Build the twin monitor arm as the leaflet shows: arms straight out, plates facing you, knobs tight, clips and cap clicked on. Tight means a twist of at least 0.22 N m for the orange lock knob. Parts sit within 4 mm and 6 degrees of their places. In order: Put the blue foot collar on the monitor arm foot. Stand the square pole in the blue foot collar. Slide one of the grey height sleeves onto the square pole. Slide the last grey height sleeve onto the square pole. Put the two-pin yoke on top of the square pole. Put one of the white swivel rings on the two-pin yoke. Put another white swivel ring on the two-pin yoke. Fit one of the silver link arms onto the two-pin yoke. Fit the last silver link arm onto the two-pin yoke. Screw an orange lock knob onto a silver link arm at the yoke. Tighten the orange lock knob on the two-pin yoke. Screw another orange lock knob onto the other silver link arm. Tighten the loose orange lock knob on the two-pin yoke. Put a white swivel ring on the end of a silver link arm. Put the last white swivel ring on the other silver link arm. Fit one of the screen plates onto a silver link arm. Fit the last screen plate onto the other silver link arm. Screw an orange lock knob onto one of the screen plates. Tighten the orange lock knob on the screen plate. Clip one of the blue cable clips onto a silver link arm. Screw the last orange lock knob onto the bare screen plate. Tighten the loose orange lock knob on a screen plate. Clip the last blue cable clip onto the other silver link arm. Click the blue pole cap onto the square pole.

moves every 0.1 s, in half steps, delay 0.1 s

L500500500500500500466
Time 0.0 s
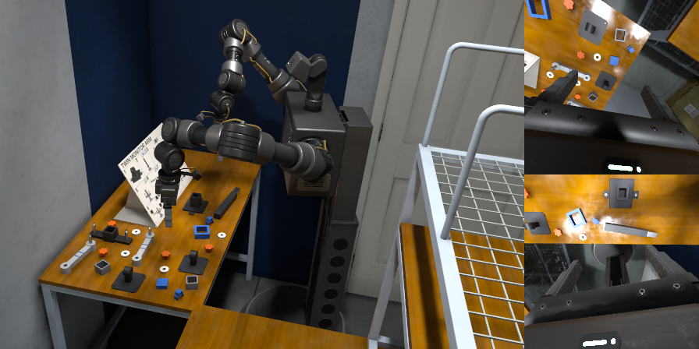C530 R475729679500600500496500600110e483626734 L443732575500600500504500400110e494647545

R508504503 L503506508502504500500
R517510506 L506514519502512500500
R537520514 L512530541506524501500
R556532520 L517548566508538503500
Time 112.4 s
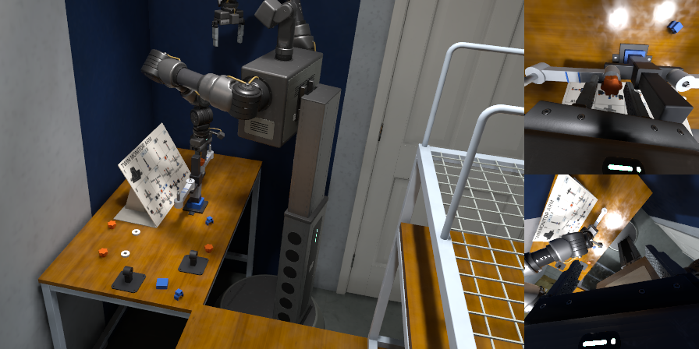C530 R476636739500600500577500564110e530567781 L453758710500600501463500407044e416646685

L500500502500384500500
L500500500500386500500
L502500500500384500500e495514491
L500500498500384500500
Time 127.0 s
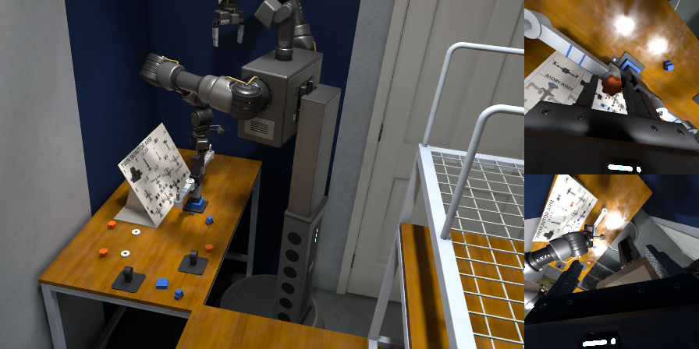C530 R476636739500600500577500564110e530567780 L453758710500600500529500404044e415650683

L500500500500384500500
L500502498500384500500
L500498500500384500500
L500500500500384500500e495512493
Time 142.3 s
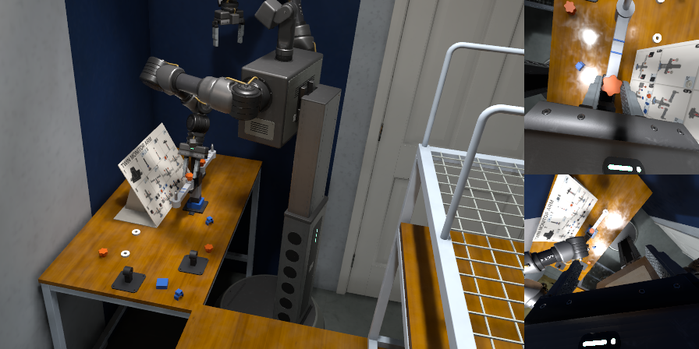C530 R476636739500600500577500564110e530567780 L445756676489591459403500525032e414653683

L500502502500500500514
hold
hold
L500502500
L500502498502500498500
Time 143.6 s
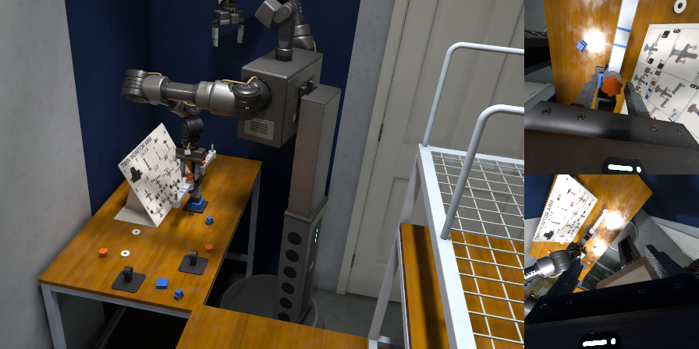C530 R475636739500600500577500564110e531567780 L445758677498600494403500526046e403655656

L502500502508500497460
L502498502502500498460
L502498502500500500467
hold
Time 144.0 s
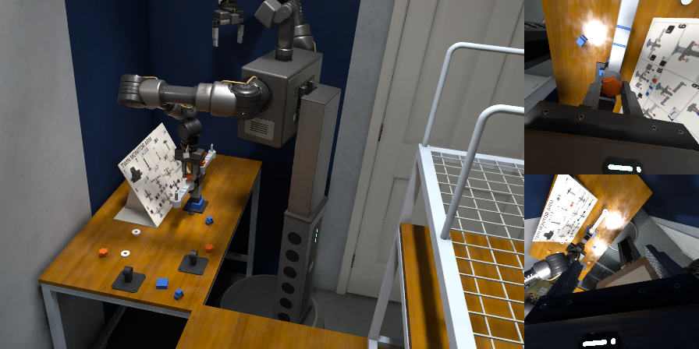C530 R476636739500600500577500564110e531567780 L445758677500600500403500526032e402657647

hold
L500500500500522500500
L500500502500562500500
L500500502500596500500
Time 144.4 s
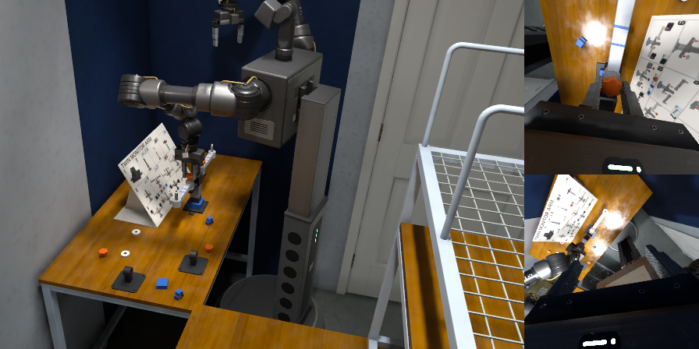C530 R476636739500600500577500564110e531567780 L445758677500600500406500534032e402657648

L502500502500612500500
L502500500500614500500
L502500500500614500500e500502500
L500500500500614500500
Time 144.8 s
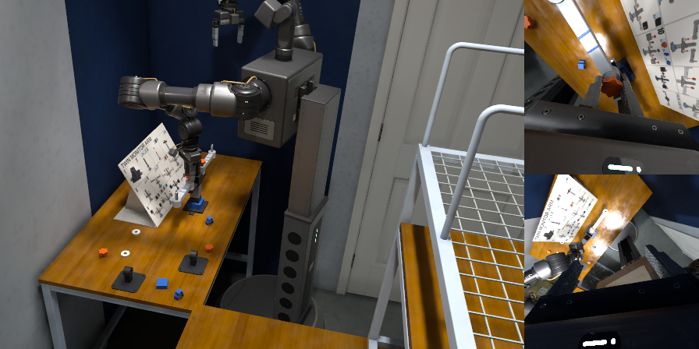C530 R475636739500600500577500564110e531567780 L445758677500600500453500588032e402658647

L500500500500616500500
L500500500500616500500e498498498
L500500500500614500500
L500498500500612500500
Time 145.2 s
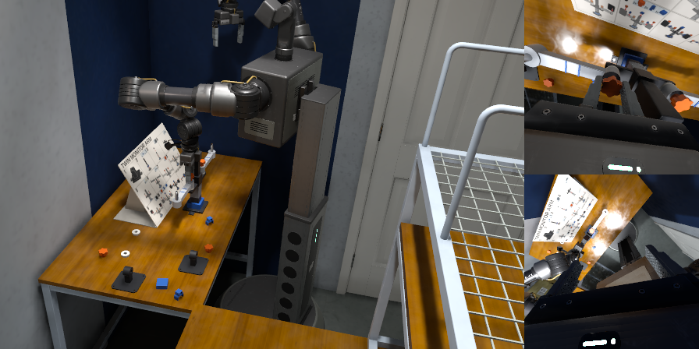C530 R476636739500600500577500564110e530567780 L445758677500600500527500596032e402658646

L500498500500612500500
L500500500500612500500
L500500498500614500500e500502498
L502500498500614500500
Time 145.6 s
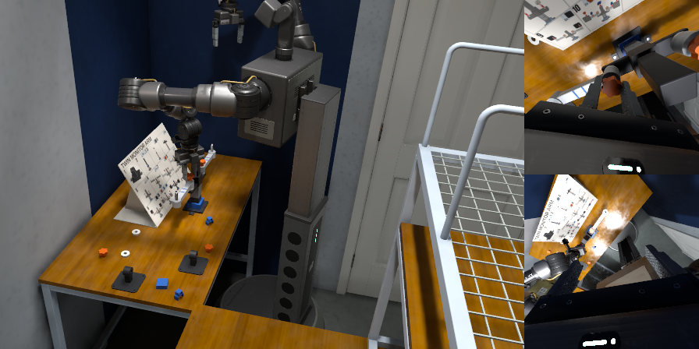C530 R476636739500600500577500564110e530567781 L445758677500600500586500552032e402659646

L500498498500614500500
L500498500500614500500e500498500
L500500500500614500500
L500500500500614500500
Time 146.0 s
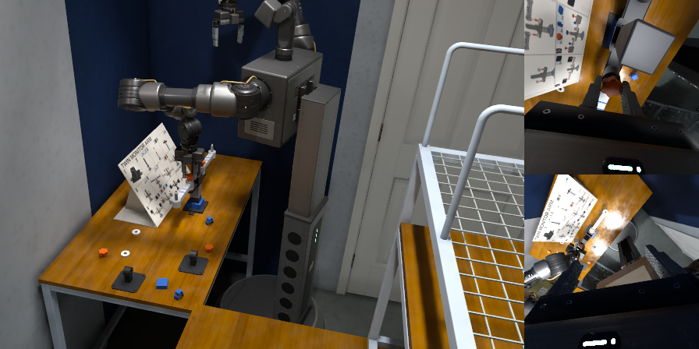C530 R476636739500600500577500564110e530567780 L445758677500600500598500478032e402659646

L500500500500614500500
L500500500500612500500e500500500
L500500500500614500500
L500500500500614500500
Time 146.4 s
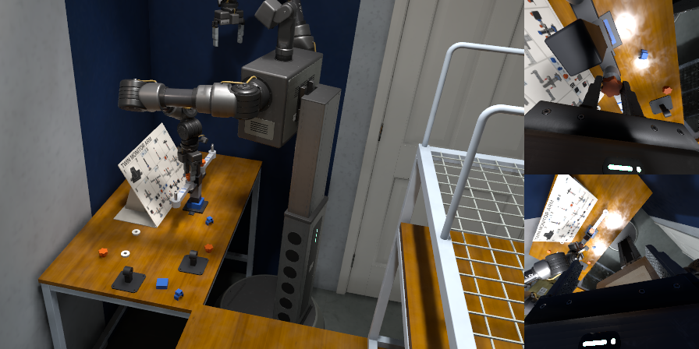C530 R476636739500600500577500564110e530567780 L445758677500600500556500417032e402660646

L500500500500614500500e498500498
L500500500500614500500
L500500500500614500500
L500500500500592500500
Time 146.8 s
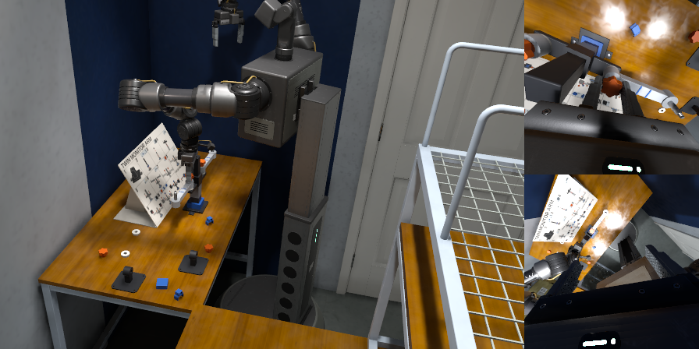C530 R476636739500600500577500564110e530567780 L445758677500600500484500401032e402660645

L500500500500550500500
L502500502500518500500
hold
hold
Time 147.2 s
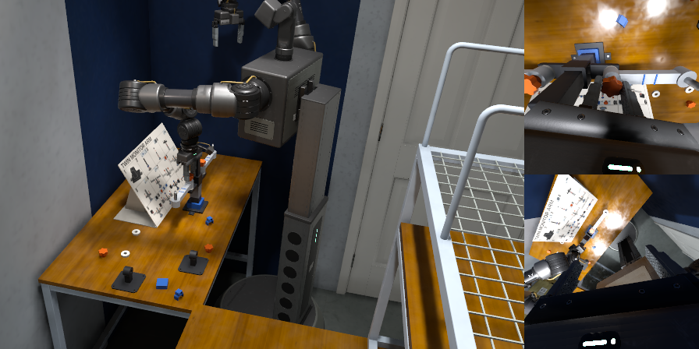C530 R476636739500600500577500564110e530567781 L445758677500600500453500412032e402661645

L500500500500500500512
hold
hold
hold
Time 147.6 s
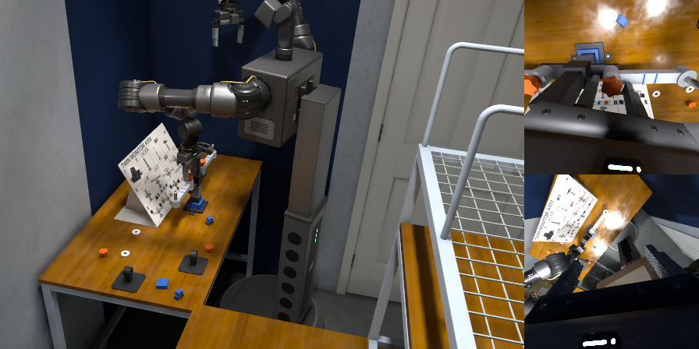C530 R476636739500600500577500564110e530567781 L445758677500600500453500412044e402661645

L500500500500492500500
L500500500502456500500e500496500
L500500500502416500500
L500498500500392500500
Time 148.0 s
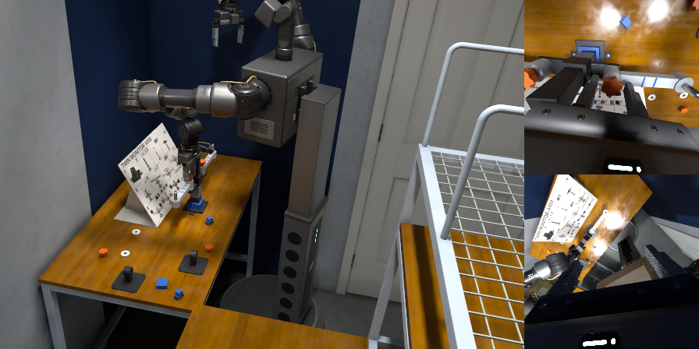C530 R476636739500600500577500564110e530567780 L445758677500600500469500405044e402661645

L502498500500386500500
L502500500500384500500e499494506
L502500500500384500500
L500500500500384500500
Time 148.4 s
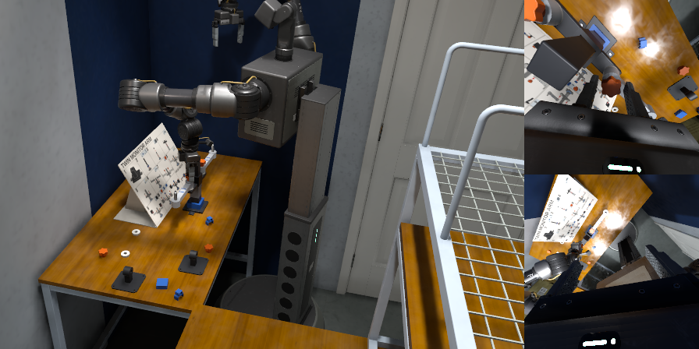C530 R476636739500600500577500564110e531567780 L445758677500600500543500410044e402660646

L500500500500384500500
L500500500500384500500e498496500
L500500500500384500500
L500500500502384500500
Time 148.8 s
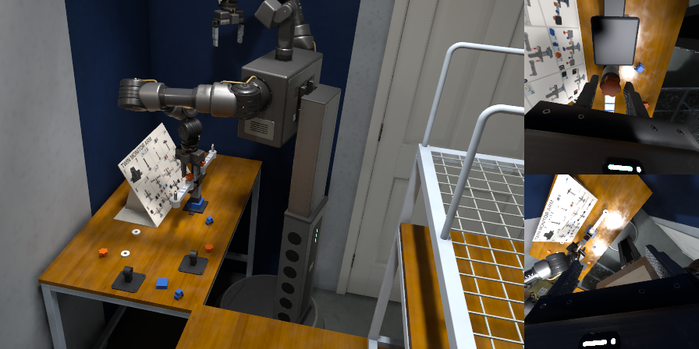C530 R476636739500600500577500564110e530567780 L445758677500600500594500466044e402660646

L500500500502384500500e500498498
L500500500500384500500
L500500500500386500500
L500500500500384500500
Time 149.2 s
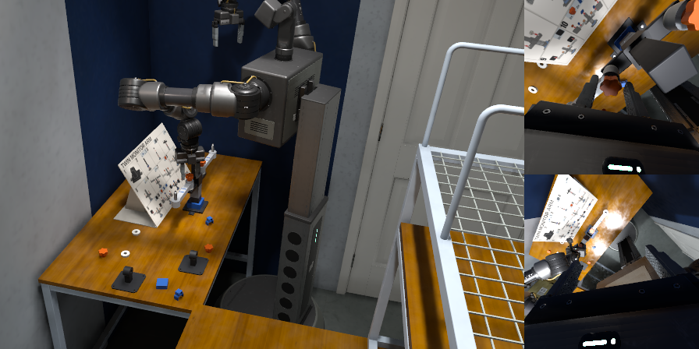C530 R476636739500600500577500564110e530567781 L445758677500600500591500541044e402659646

L500498500500384500500e500496502
L500500500500384500500
L500500500500386500500e501494506
L500500500500386500500
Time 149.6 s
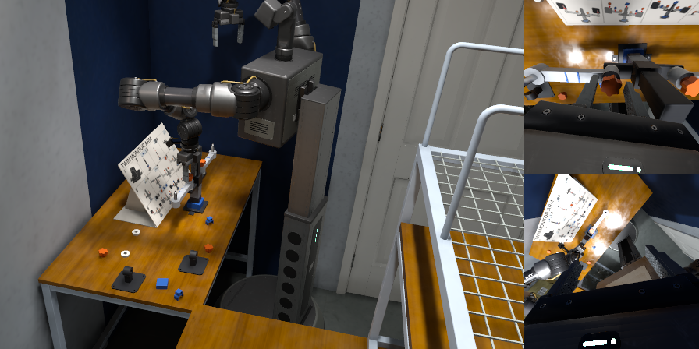C530 R476636739500600500577500564110e530567780 L445758677500600500537500593044e402659646

L500498500500384500500
L500500500500384500500e500494504
L500500500500384500500
L500500500500384500500
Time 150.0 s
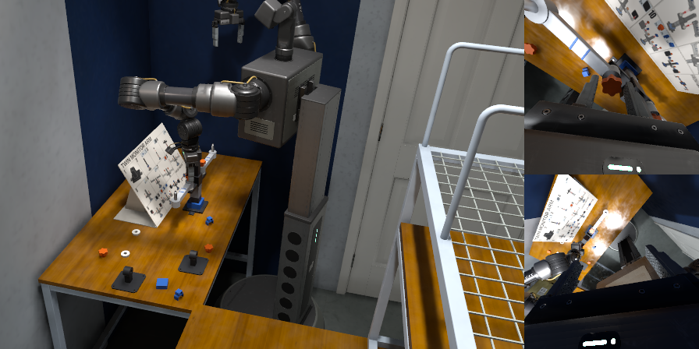C530 R476636739500600500577500564110e530567780 L445758677500600500462500592044e402658647

L502500500500384500500
L500500500500384500500e498496502
L500500500500388500500
L500500500500404500500
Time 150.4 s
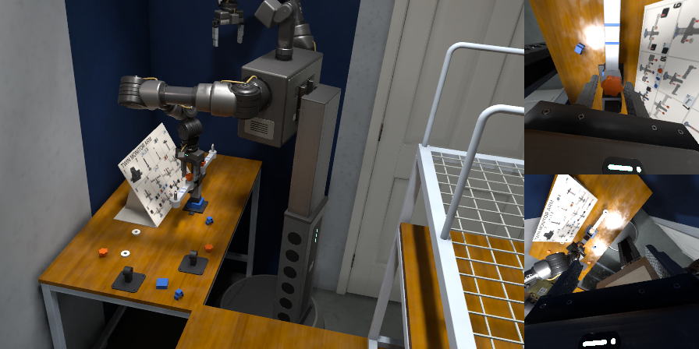C530 R476636739500600500577500564110e530567781 L445758677500600500408500539044e402658647

L502500500500426500460
L500500500500458500460
L500500500500484500460
L500500500500496500466
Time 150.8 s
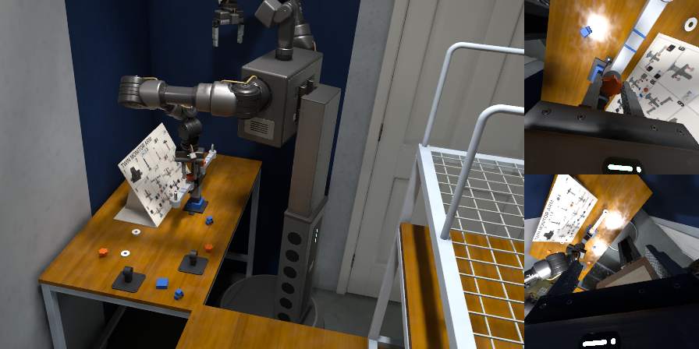C530 R476636739500600500577500564110e530567781 L445758677500600500400500497033e402658647

L500500500500506500500
L500500500500546500500e500496502
L500500500500588500500
L500500500500614500500
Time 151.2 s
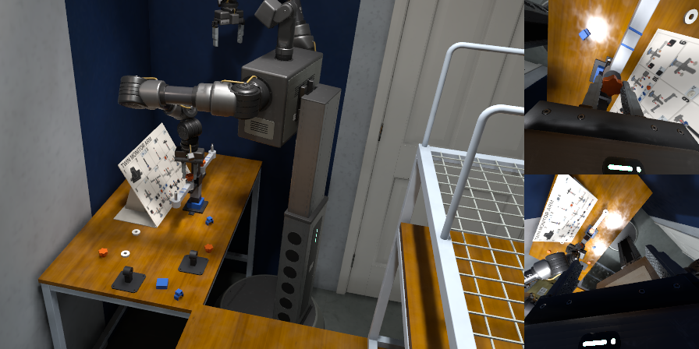C530 R476636739500600500577500564110e530567781 L445758677500600500401500514032e402658647

L500500500500618500500
L500500500500620500500e500498502
L500500500500622500500
L500500500500622500500
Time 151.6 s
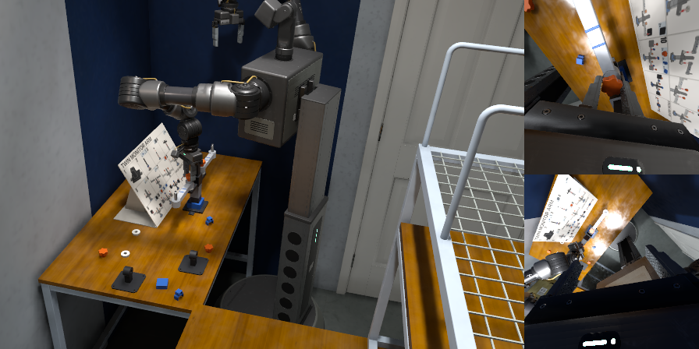C530 R476636739500600500577500564110e530567781 L445758677500600500440500580032e402658647

L500500500500622500500
L500500500500620500500
L500500500500622500500e502502500
L500500500500620500500
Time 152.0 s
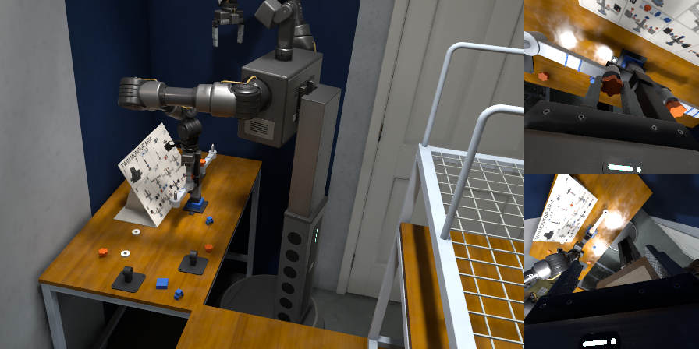C530 R476636739500600500577500564110e530567780 L445758677500600500507500600032e402659646

L500500500500620500500
L500500502500622500500e498500498
L500500502500622500500
L500500502500620500500
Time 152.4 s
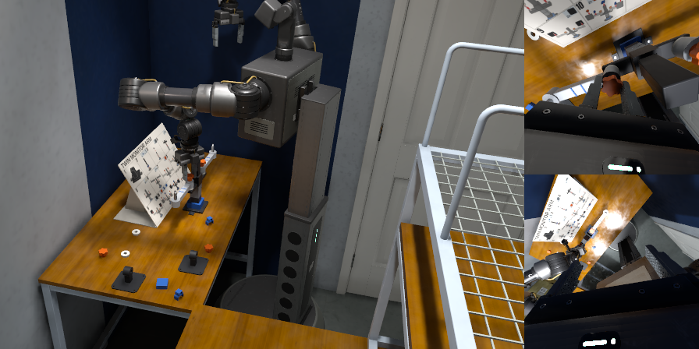C530 R476636739500600500577500564110e530567780 L445758677500600500583500556032e402659646

L502500500500622500500
L502500500500620500500e500498502
L502500500500622500500
L500500502500620500500
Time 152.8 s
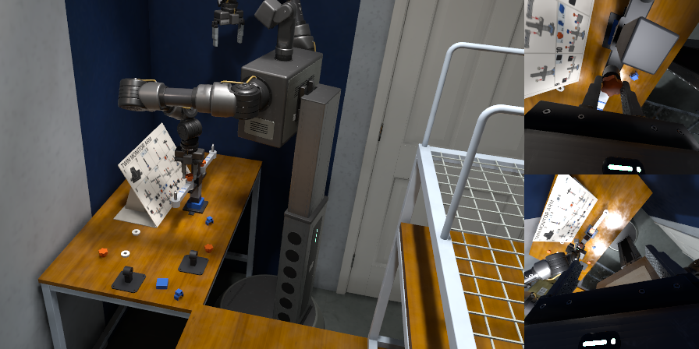C530 R475636739500600500577500564110e530567781 L445758677500600500598500479032e402659646

L500500502500622500500
L500500502500620500500
L502500500500620500500e500502500
L502500500500622500500
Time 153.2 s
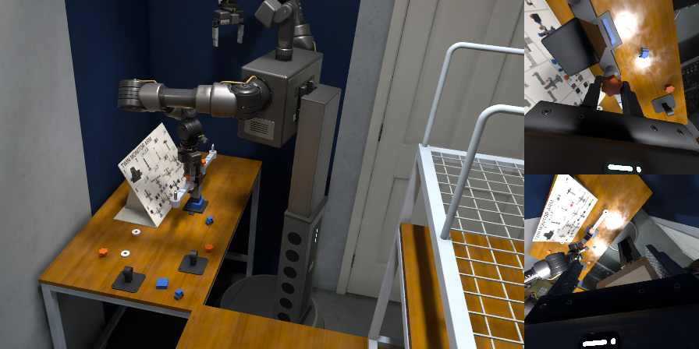C530 R476636739500600500577500564110e530567780 L445758677500600500553500415032e402660645

L502500500500622500500
L500500500500620500500e502498500
L500500500500614500500
L500500500500576500500
